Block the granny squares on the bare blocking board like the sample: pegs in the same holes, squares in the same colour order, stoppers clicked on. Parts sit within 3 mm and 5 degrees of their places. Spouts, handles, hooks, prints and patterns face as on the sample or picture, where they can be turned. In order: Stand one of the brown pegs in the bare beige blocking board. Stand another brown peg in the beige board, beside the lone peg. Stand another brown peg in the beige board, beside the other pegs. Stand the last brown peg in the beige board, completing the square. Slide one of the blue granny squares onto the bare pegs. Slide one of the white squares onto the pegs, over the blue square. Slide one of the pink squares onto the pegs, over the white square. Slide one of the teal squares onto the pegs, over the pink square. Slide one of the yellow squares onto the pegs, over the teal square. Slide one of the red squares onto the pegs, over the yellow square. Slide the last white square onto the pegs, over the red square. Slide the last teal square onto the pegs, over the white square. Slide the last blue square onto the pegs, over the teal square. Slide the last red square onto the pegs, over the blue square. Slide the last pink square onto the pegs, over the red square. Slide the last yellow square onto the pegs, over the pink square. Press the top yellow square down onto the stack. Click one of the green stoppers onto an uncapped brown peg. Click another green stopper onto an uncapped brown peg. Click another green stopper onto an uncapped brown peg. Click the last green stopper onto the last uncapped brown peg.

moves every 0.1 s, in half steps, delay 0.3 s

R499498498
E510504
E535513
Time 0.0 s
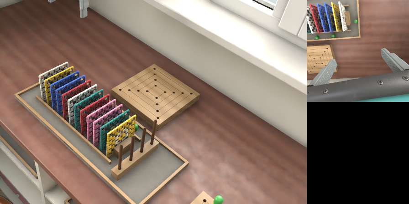C544 R454637480500600500416500555110

E566524
E587533
E589534
E569526
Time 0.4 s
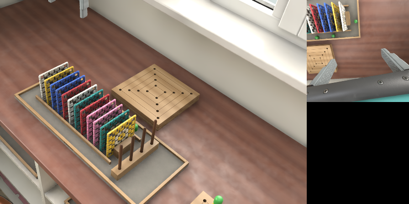C544 R454637480500600500416500555110

hold
hold
hold
hold
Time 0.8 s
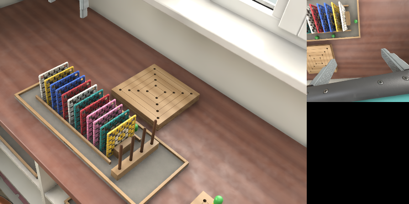C544 R454637480500600500416500555110

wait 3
R505502482503500498460
R515506464507502496460
R528512434511504491460
R539516410514506488460
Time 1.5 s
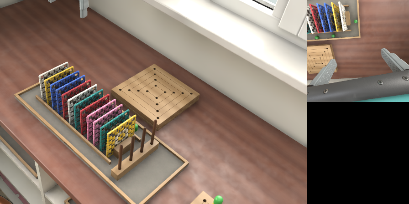C544 R454637480500600500416500555110

R547522394515506487460
R550524386517506486479
R550526384518506485500
R551526382518508484500
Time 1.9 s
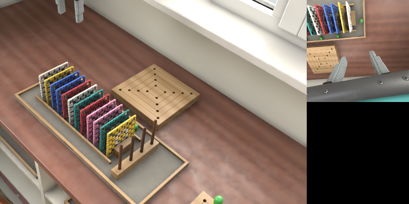C544 R458640470504600505418500557046

R551524381518508484500
R551524382516506485500
R551524383515506486500
R551524381513506487500
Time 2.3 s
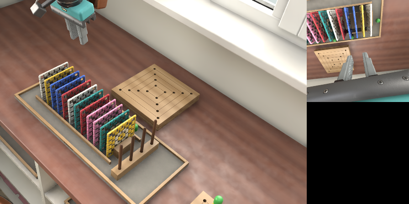C544 R467644450513598516420500560025

R550524380513506487500
R552524380511506488500
R551524380511504488500
R551526381512504490500
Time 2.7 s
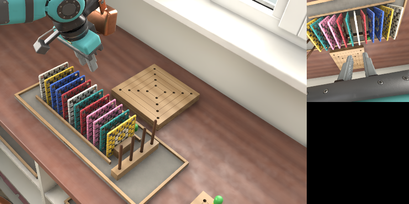C544 R477649429521594526422500563025

R551526381512504490500
R550526380509506489500
R548532384506504492500
R545538394505504493500
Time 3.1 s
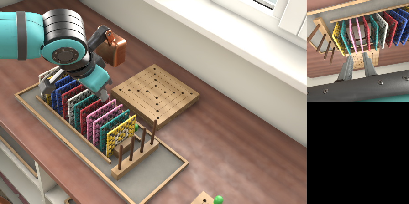C544 R486654408528590533424500565025

R536538414
R524530438
R511518465
hold
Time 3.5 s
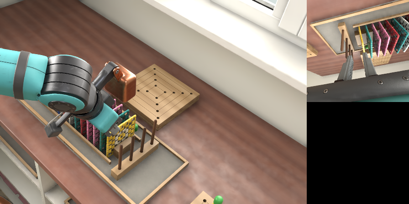C544 R494660388533587537426500567025

hold
hold
hold
hold
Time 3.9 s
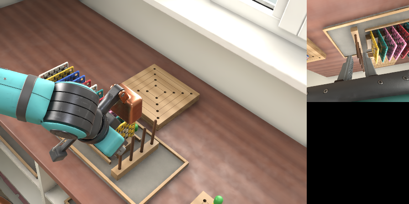C544 R498664380534586537426500567025

R499496499
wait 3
R500506503
R503516506
R507528510
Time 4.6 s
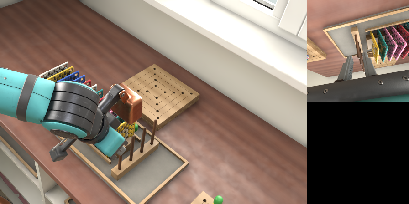C544 R498664380534587537426500568025

R511532512
R511530512
R508522509
R503512506
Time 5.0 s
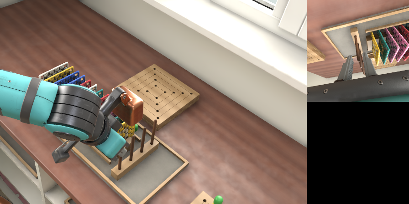C544 R499667381534587537426500568025

hold
hold
R499498499
R499498499500500500476
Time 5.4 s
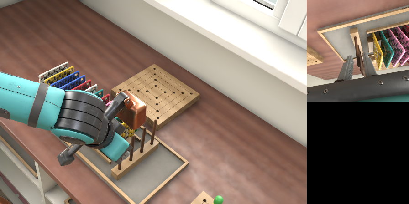C544 R500671383534587537426500568025

hold
hold
hold
hold
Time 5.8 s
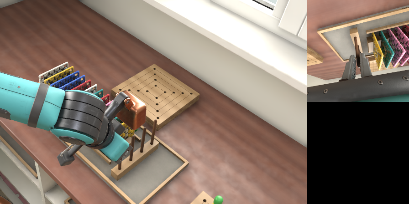C544 R501672383534587537426500568007

hold
R499482499
R499462499
R499430501
R498404507
R501390521
R503386538
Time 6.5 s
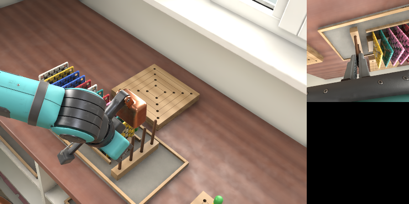C544 R501669383534587537426500567007

R506388554
R506392565
R508404580
R510420594
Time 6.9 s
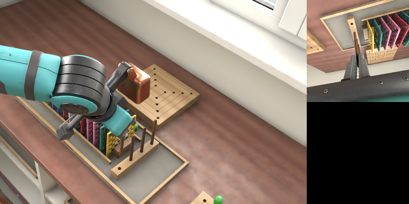C544 R501651386534587536426500568007

R513446608
R512468617503498500500
R513492621
R513510621
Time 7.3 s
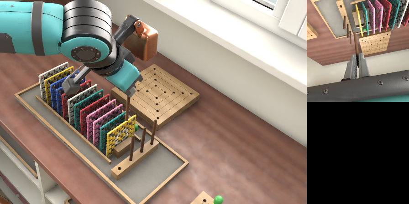C544 R503634400534587536426501568007

R513532618
R513548612
R512564605
R511574598
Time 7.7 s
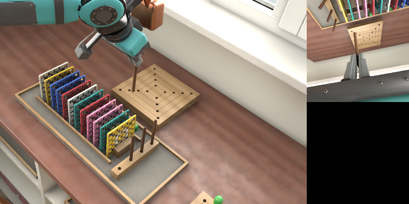C544 R505631421533587537426500567007

R510582594
R508582590
R508580580
R505574565
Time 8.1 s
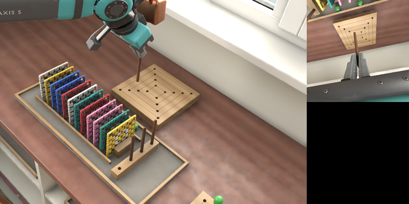C544 R508642441534587537426500567007

R502564541
R499552520
R498530504
R497512500
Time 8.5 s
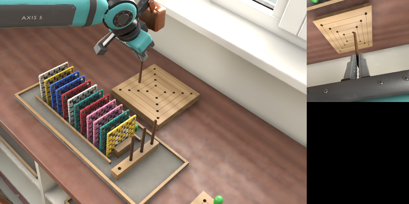C544 R510656455534587537426500567007

hold
hold
hold
R499500499
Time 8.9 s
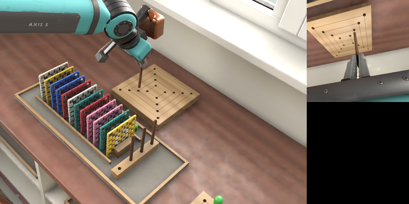C544 R510664458534586537426500567007

R499504499
R497510500
R497512500499500501500
R496512498
R497510497
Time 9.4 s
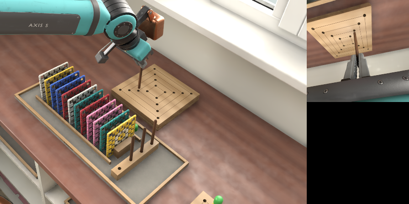C544 R510664458533587537426500567007

R497510497
R499510499
R497512500
R497514500
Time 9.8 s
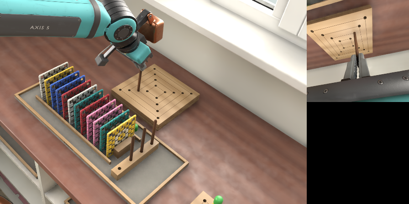C544 R510667458533587537426500567007

R497516500
R499518501
R499520501
R500520500
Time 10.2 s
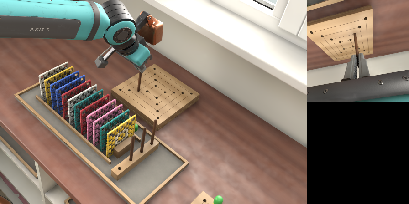C544 R510668458533587537426500567007

R500518500
R500516500
R499512501
hold
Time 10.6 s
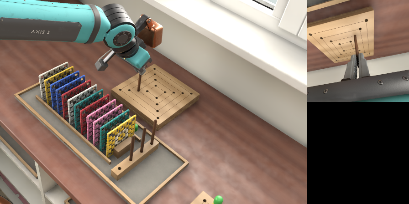C544 R510671458533587537426500567007

hold
R499504501
R499498499499500501518
hold
hold
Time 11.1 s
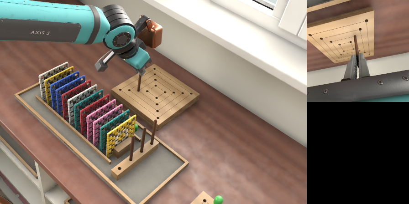C544 R510671458534587537426500567007

R496494498
R497492500
R497480500
R499462499
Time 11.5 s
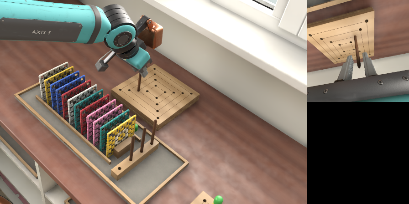C544 R510671458533587536426500567025

R497440497
R497430494
R497436481
R495454464
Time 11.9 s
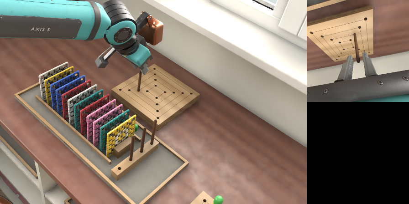C544 R510667458533587536426500567025

R493474436
R490490412
R488496392
R487500382
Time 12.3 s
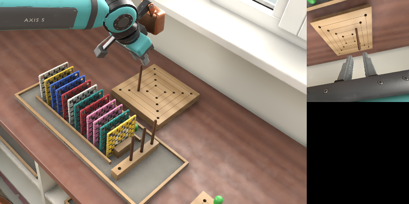C544 R510657454533587536426500567025

R489500378
R488502376500500500500
R488500376
R488502376
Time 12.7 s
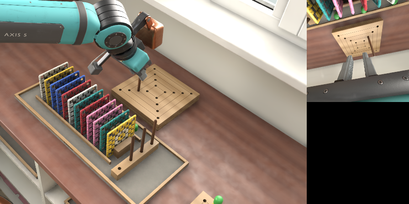C544 R508657435533587537426500567025

R488502376
R489508378
R489516383
R490526393
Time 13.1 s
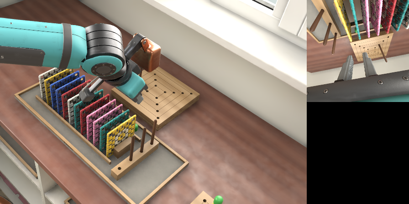C544 R506658413533587537426499567025

R492530416
R493526442
R496516469
hold
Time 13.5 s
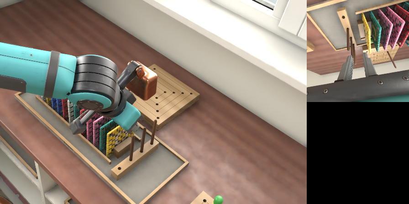C544 R505661393533587538426499567025

hold
hold
R501506501
R505516506501502499500
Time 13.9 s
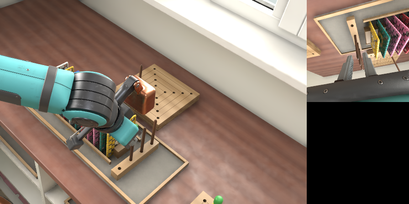C544 R504664387533587537426500567025

R509528510
R514534512
R511532512
R509524510
R504512507
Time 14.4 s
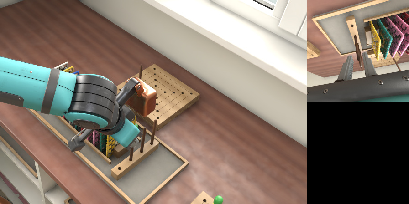C544 R505667388534587537426500568025

hold
hold
hold
R497498497499500499476
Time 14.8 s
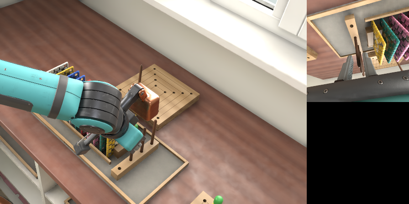C544 R507672390534587537426500568025

hold
hold
hold
hold
hold
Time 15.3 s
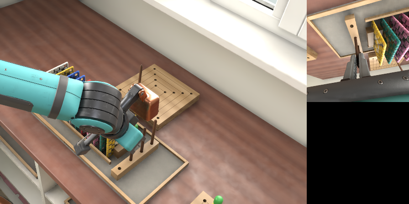C544 R507672390534587537426500568007

R499480499
R500460500
R500434503
R500422508
R505430523
R511450542
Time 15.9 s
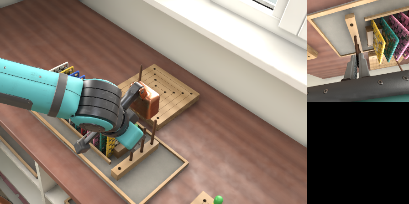C544 R508669390534587537426500568007

R523476572
R529490596
R534498613
R536500622
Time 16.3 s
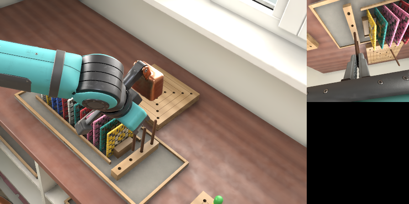C544 R509658394534587536426501568007

R538500623
R538500623
R535500620503498500500
R534500616
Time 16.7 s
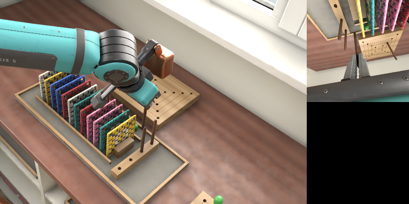C544 R515657412534587536426501568007

R527508597
R521514573
R512526543
R506532522
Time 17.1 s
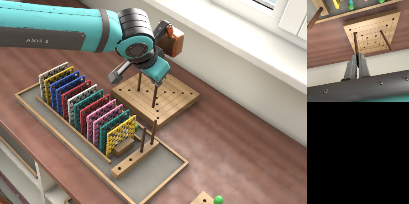C544 R522657434533587536426500567007

R500524508
R499510501
hold
hold
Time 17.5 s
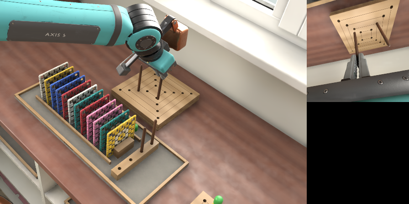C544 R525662444533587537426500567007

hold
R497498500
R497502500
R496506498
R496510498
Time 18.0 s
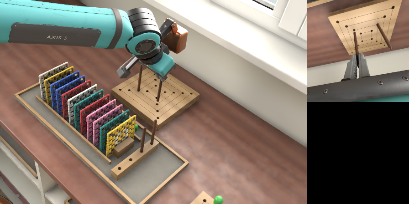C544 R525664445533587537426500567007

R497510497
R499512499
R499510499
R497510500
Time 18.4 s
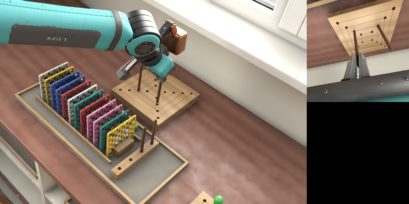C544 R525665445533587537426500567007

R497510500
R497512500
R497514500
R497514500
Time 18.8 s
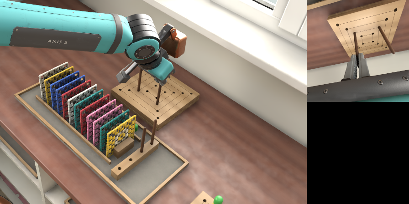C544 R525668444534587537426500567007

R497516500
R499518501
R499520501499500501500
R499518501
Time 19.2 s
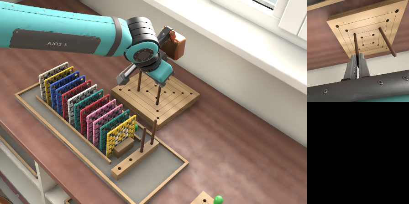C544 R525669444534586538426500567007

R499514501
R499510501
hold
hold
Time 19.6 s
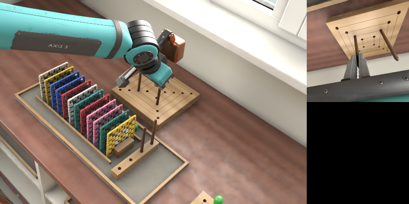C544 R525671445534586537426500567007

R500504500
R499498499499500501518
hold
R497496500500500500500
R496494498
R496492498
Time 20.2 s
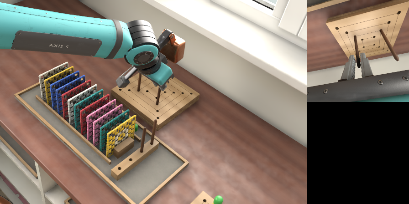C544 R525672445533587537426500567024

R497478500
R497460500
R497438497
R496426493
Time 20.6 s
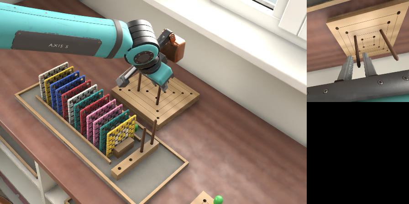C544 R525671444533587537426500567025

R492434480
R488454463
R478476434
R472492409
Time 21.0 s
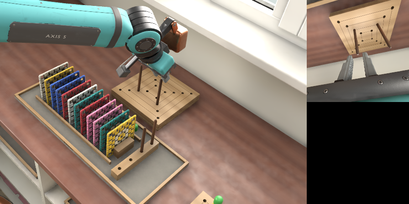C544 R525661444533587537426500567025

R467498389
R465502381
R464502376
R464508376
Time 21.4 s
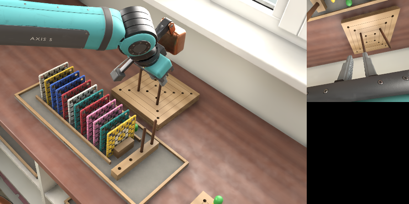C544 R521657431533587537426500567025

R466516382
R468526394
R474530415
R480528440
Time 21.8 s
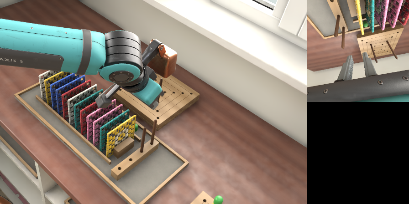C544 R515658410533586537426500567025

R489516467
hold
hold
hold
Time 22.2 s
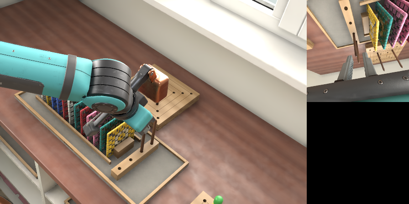C544 R511663395534586537426500567025

R501506501
R505516506
R511528509
R514532512
R511530512
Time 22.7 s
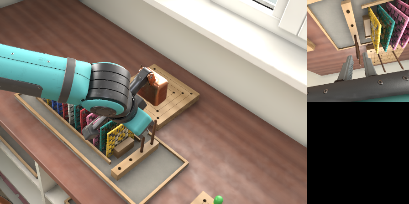C544 R511664395533587537426500567025

R507524510
R503514506
hold
hold
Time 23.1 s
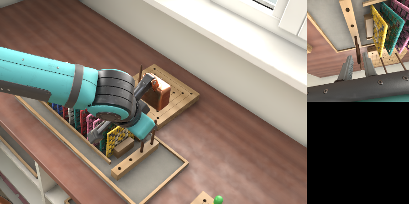C544 R514670397533587537426500567025

R497496500500502500476
hold
hold
hold
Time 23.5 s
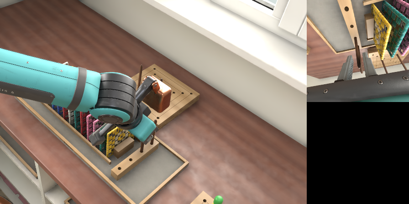C544 R514672397533587537426500567025

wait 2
R499480499
R499462501
R499436501
R498424507
